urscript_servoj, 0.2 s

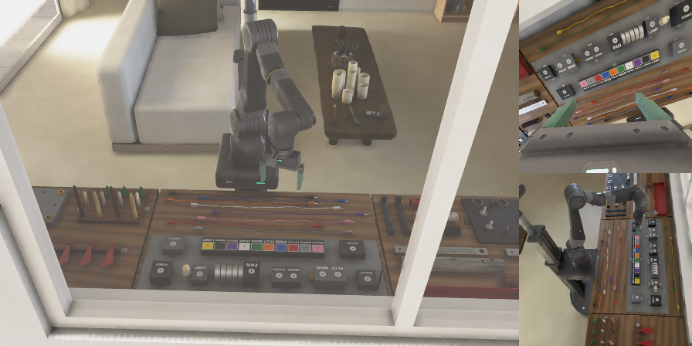R joints -24 24 78 1 79 41, 512 137 371, -2 1 -100, -28 -96 0, 110. Torso joints 524. Base. Camera 1779 117 1422, -78 -3 -63, -4 100 0
servoj([-0.4233, 0.4182, 1.3553, 0.0169, 1.3847, 0.7074])
rq_move(0)
set_torso([0.524])
set_base([0.000, 0.000, 0.0000])

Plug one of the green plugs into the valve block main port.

servoj([-0.4227, 0.4991, 1.2922, 0.0692, 1.4051, 0.8102])
rq_move(93)
set_base([0.000, 0.000, -0.0001])
